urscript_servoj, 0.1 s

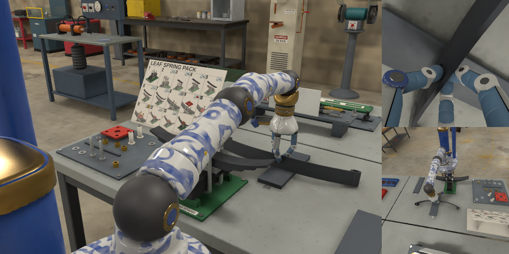R joints -7 69 -16 30 14 84 -2, 704 30 912, -3 -1 -100, 100 2 -3, 0, tips 0 -11 144, 5 4 145, -4 4 145. Torso joints 528. Base. Camera -291 -373 1441, 73 57 -38, 61 -79 -2
servoj([-0.1187, 1.2122, -0.2762, 0.5159, 0.2508, 1.4648, -0.0382])
rq_move(255)
set_thumb([0.000, -0.011, 0.144])
set_index([0.005, 0.004, 0.145])
set_middle([-0.004, 0.004, 0.145])
set_torso([0.528])
set_base([0.000, 0.000, 0.0000])

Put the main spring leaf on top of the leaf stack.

servoj([-0.1350, 1.1441, -0.2779, 0.6474, 0.2503, 1.3774, -0.0549])
rq_move(154)
set_thumb([0.000, 0.026, 0.113])
set_index([-0.036, -0.021, 0.090])
set_middle([0.037, -0.021, 0.089])
set_base([0.000, 0.000, 0.0001])
